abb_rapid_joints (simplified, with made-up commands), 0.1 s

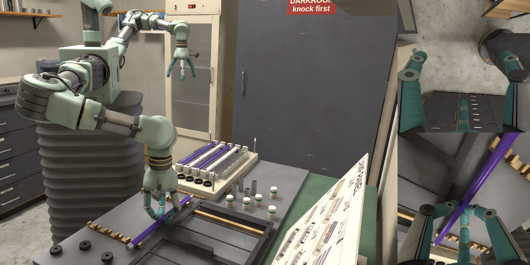R joints 86 97 -105 106 -119 84 20, 292 -567 885, 0 0 -100, -82 57 0, 8, tips 0 -19 146, 2 7 145, -8 7 142. L joints -21 126 25 112 -87 93 -85, 393 376 1141, 0 0 -100, 0 -100 0, 142, tips 0 82 147, 71 -41 147, -71 -41 147. Torso joints 399. Base. Camera 309 -1301 1359, 10 95 -30, 99 -10 2
T_ROB_R: MoveAbsJ [85.7,96.6,-105.4,105.8,-119.2,84.0,20.4], v10, fine, tool0;
T_ROB_R: g_MoveTo 8.1;
T_ROB_R: Set_thumb [0.0,-18.7,145.5];
T_ROB_R: Set_index [2.4,6.9,145.0];
T_ROB_R: Set_middle [-7.7,6.6,142.0];
T_ROB_L: MoveAbsJ [-21.1,126.0,24.7,112.0,-86.5,92.6,-84.7], v10, fine, tool0;
T_ROB_L: g_MoveTo 142.1;
T_ROB_L: Set_thumb [0.0,82.0,146.6];
T_ROB_L: Set_index [71.1,-41.0,146.5];
T_ROB_L: Set_middle [-71.1,-41.0,146.5];
Set_torso [399.0];
Set_base [0.0,0.0,0.0];

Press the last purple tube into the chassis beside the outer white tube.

T_ROB_R: MoveAbsJ [86.1,97.1,-103.9,106.3,-119.7,86.3,19.5], v60, fine, tool0;
T_ROB_R: g_MoveTo 25.5;
T_ROB_R: Set_thumb [0.0,10.3,127.8];
T_ROB_R: Set_index [-27.4,-15.6,112.3];
T_ROB_R: Set_middle [18.0,-10.4,118.6];
T_ROB_L: MoveAbsJ [-21.0,126.0,24.7,112.1,-86.5,92.6,-84.7], v10, fine, tool0;
